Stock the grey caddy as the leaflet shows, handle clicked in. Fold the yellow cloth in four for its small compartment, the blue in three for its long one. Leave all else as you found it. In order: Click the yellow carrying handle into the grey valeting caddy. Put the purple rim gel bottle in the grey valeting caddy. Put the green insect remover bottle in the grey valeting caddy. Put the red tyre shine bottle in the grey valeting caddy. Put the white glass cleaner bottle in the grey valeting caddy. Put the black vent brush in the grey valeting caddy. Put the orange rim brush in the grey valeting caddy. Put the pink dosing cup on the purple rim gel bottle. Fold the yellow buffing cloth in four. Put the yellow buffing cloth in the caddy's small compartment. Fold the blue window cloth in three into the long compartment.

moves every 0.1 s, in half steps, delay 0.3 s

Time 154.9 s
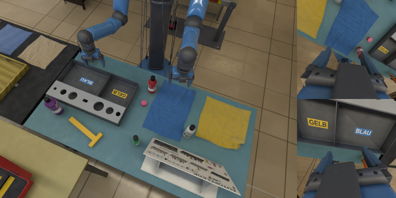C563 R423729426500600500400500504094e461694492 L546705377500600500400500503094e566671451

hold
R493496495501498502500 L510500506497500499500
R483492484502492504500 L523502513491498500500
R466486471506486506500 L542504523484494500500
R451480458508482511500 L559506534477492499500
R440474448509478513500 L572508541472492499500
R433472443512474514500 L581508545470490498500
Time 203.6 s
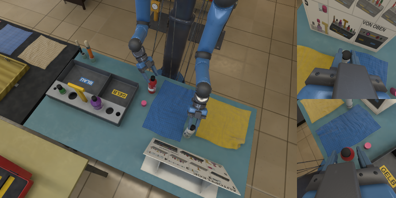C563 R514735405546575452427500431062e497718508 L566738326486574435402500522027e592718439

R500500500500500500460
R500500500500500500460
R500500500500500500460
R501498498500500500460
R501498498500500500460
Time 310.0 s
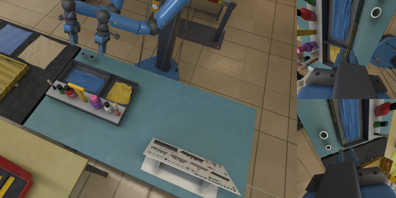C563 R386722463489592463466462414020e446708528 L432722444481594471536534587020e514700480

hold
hold
hold
hold
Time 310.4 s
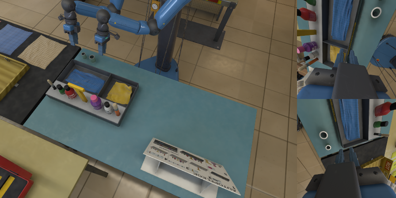C563 R386722463489592463466462414020e446708528 L432722444481594471536534587020e514700480

hold
hold
hold
hold
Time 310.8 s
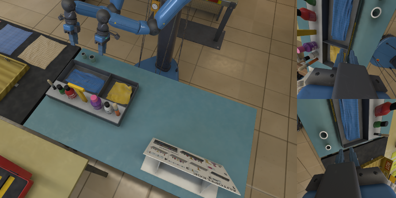C563 R386722463489592463466462414020e446708528 L432722444481594471536534587020e514700480

done
